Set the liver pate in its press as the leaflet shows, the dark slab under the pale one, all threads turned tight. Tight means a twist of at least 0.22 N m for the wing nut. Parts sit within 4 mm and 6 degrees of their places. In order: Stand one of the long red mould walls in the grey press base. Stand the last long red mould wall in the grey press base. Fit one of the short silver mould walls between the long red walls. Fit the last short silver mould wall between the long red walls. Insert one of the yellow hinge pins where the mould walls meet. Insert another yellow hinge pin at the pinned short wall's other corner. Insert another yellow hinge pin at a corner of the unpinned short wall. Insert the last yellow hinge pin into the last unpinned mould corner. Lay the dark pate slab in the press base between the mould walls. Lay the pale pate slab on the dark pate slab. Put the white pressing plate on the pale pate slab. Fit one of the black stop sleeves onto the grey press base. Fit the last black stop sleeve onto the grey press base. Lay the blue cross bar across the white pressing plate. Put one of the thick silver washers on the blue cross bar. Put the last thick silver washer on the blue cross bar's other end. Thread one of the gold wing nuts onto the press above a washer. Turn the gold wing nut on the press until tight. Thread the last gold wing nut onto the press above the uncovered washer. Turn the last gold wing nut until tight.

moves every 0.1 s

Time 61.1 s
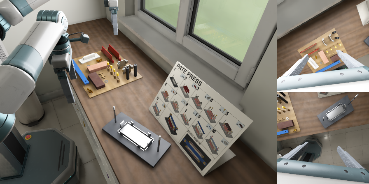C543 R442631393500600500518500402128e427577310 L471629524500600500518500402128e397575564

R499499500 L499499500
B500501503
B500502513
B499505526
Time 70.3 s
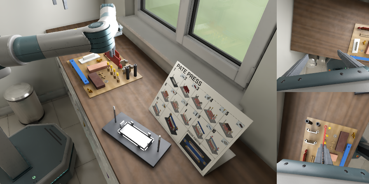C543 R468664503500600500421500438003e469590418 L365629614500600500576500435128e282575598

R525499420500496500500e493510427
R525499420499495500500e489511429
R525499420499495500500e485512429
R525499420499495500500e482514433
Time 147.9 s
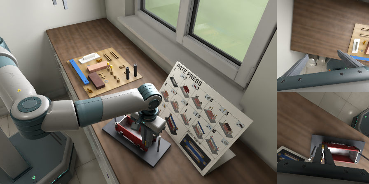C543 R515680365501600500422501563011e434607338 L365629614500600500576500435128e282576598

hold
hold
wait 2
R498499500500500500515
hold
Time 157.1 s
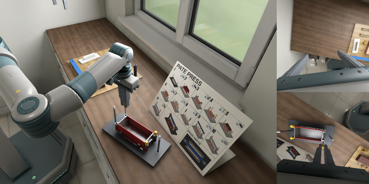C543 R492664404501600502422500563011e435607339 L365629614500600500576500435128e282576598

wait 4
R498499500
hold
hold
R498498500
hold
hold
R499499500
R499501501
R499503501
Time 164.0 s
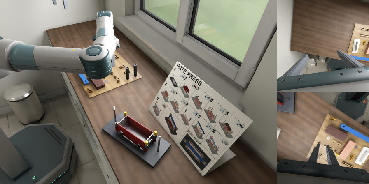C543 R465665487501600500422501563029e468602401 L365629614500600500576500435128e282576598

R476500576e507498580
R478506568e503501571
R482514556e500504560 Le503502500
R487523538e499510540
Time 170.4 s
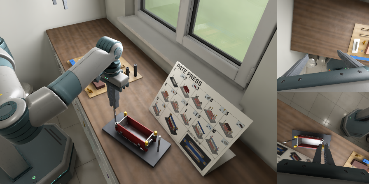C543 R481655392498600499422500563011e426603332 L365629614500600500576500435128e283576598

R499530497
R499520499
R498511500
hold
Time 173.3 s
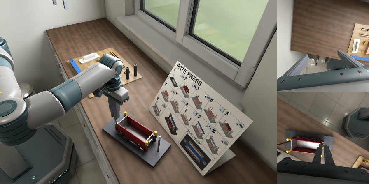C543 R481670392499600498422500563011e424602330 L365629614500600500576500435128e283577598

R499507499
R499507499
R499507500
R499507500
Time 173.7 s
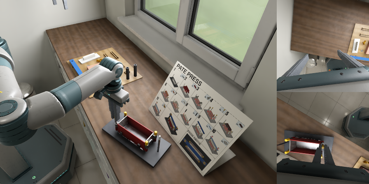C543 R481673392499600498422500563011e424602330 L365629614500600500576500435128e283577598

R499506500
R499506500
R499506500
R498507500
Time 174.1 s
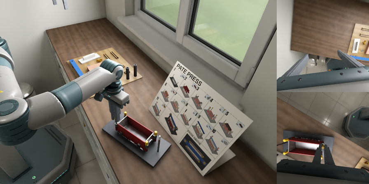C543 R481675392499600498422500563011e424602331 L365629614500600500576500435128e283577598

R498507500e502504501
R499507500
R499506500
R499507500
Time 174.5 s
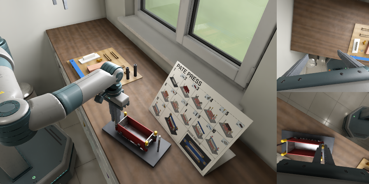C543 R481678392499600498422500563011e424603331 L365629614500600500576500435128e283577598

R499506500
R498507500
R498505500
hold
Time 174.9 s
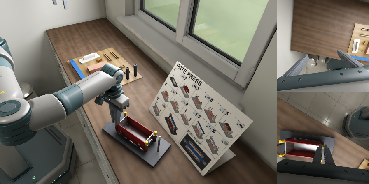C543 R481680392499600498422500563011e424603331 L365629614500600500576500435128e283577598

R499499500
hold
hold
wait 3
R499499500500500500515
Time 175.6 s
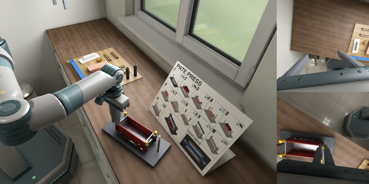C543 R481680392499600498422500563011e425603331 L365629614500600500576500435128e283577598

hold
hold
hold
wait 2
R498490500
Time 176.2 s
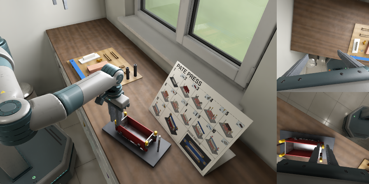C543 R481680392499600498422500563026e425603331 L365629614500600500576500435128e283577598

R498480500
R498461500
R498445501500499500500
R494437510500496500500e506499504
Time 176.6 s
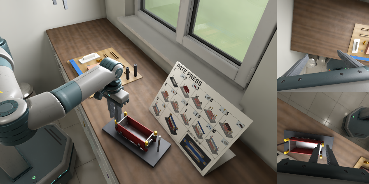C543 R481671392499600499422500563026e424602330 L365629614500600500576500435128e283577598

R489439522500491500536e514503509
R481461541500484500500
R476484557500478500500
R471504569500474500500
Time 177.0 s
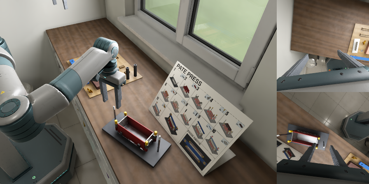C543 R477657402500600499415500552062e429603334 L365629614500600500576500435128e283576598

R469513574500472500500
R467516576501471500500
R466516576501471500500
R466517576501470500500
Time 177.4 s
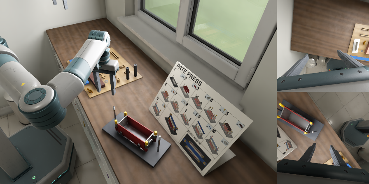C543 R469661422500600498404501528062e441603345 L365629614500600500576500435128e283576598

R467517576501471500500
R467517576501471500500
R467517576501471501500
R467517576501471500500e542510574 Le502502500
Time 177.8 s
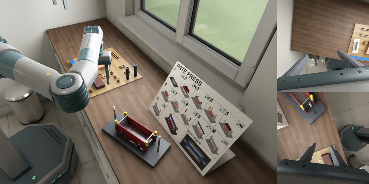C543 R457667448501600499400501493062e455606364 L365629614500600500576500435128e283576598

R467517576501471501500
R467516575502471500500
R468517573502472500500
R471522563501475500500
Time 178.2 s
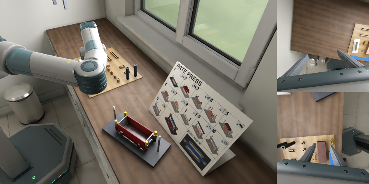C543 R447672471501600500407500463062e465609388 L365629614500600500576500435128e282577598

R476527552501480500500
R484532534501487500500
R491532520501492500500e503515524
R495527508e501511510
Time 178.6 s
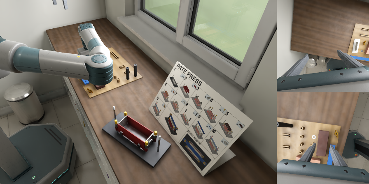C543 R441682484501600500415500447062e468614404 L365629614500600500576500435128e282577598

R498520502
R499511501
hold
hold
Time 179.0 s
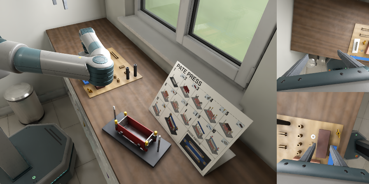C543 R441687485500600500416500446062e468616405 L365629614500600500576500435128e282577598

hold
hold
R500504499
R500509499500501500500
R501514499
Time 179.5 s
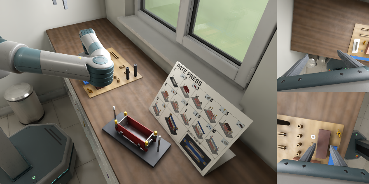C543 R441689485500600500416501446062e468617404 L365629614500600500576500435128e282577598

R500515499
R500513499
R499510499
hold
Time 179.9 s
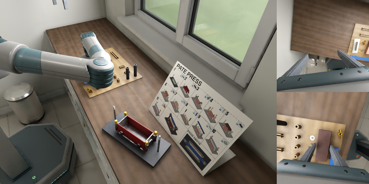C543 R441693485500600500416500446062e468619404 L365629614500600500576500435128e282577598

hold
hold
R499500500
R499500500500500500497
hold
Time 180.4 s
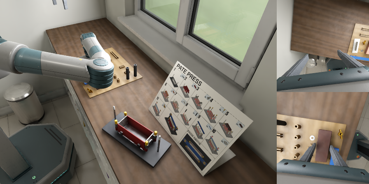C543 R441693485500600500416500446062e468619404 L365629614500600500576500435128e282577598

R499499500500500500497
hold
R499499499500500500497
hold
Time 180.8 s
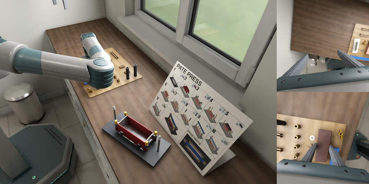C543 R441693485500600500416500446055e468619404 L365629614500600500576500435128e282577598

hold
R499499499500500500497
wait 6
R500499499
hold
hold
hold
R499491500
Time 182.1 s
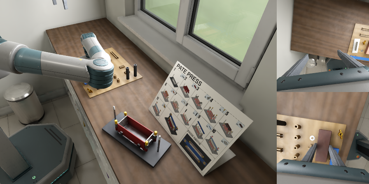C543 R441693485500600500416500446053e468619404 L365629614500600500576500435128e282577598

R500482499
R503464493
R508451484500499500500
R518449467500497500500
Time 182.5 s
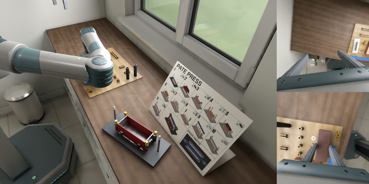C543 R443683482500600500416500446053e468616402 L365629614500600500576500435128e282577598

R527457451500495500500
R534467439500494500500
R537474432500494500500
R539478430500494500500
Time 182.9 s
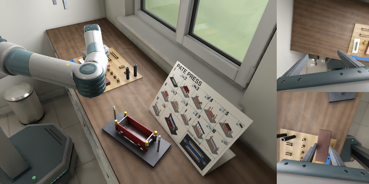C543 R454673465500600501419500441053e464610383 L365629614500600500576500435128e282577598

R539480430500494499500
R539480430500493499500
R539480430500493499500
R540480430499493500500
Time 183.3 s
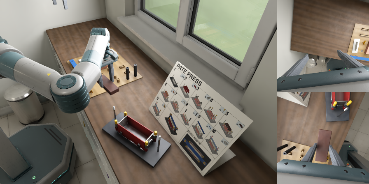C543 R465668446500600501423501436053e453606361 L365629614500600500576500435128e282577598

R539480429499494500500
R539480430499494500500
R539480429500494499500e470496465
R539480430500494499500e473499471
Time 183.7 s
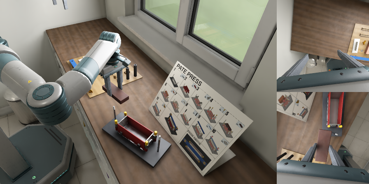C543 R480662422500600501428501430053e443603347 L365629614500600500576500435128e282577598

R539480430500493499500
R539481430499493499500
R539483430499493500500
R538493432499494499500
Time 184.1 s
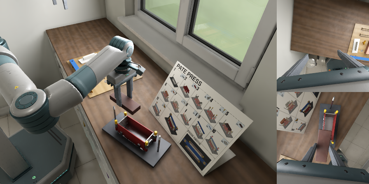C543 R493657401500600501433501425053e435603340 L365629614500600500576500435128e282577598

R536506436499494499500e490500491
R528523449e494503494
R520536464499497499500
R511541480
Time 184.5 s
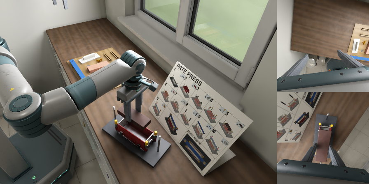C543 R502662387500600501437501423053e432603337 L365629614500600500576500435128e282577598

R505539490
R501529496
R499519499
R499510500500500500500
